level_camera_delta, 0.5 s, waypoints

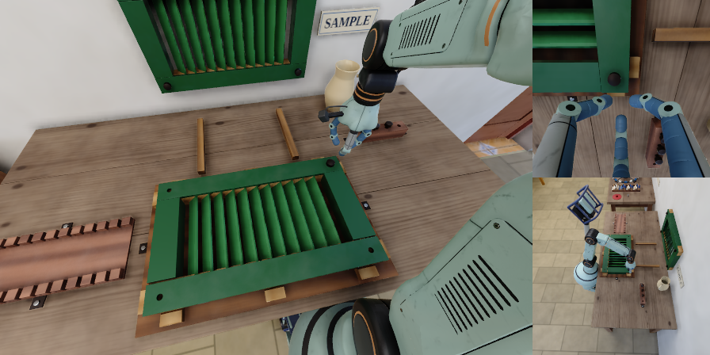R 218 409 383, 0 100 0, 32 0 95, 28, tips 0 -23 146, 19 11 147, -19 11 146. Base. Head -11 56. Camera 517, 0 83 56, 100 0 0

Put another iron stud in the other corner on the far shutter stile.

R652504616500500500503t500499500i502501500m498501500
